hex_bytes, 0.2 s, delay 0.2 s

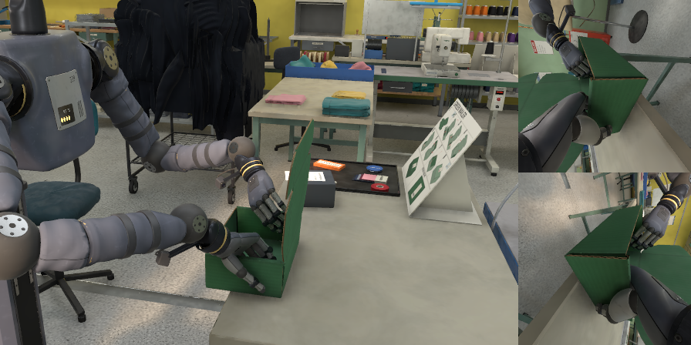R 16 567 906, 64 74 -20, 23 7 97, 8, tips 13 31 125, 21 54 125, 5 54 126, -12 54 122, -28 52 109. L 66 545 1145, 69 70 -15, 21 0 98, 13, tips 16 -41 124, 21 -71 125, 4 -67 124, -12 -67 121, -27 -70 109. Base. Camera 591, 1 34 94, 100 -2 0

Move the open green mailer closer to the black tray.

800800800800800800FFF8008008008008008008008008008008008007FD7ED7F28257FF831800800800FF7800800800800800800800800800800800800800800800800800800
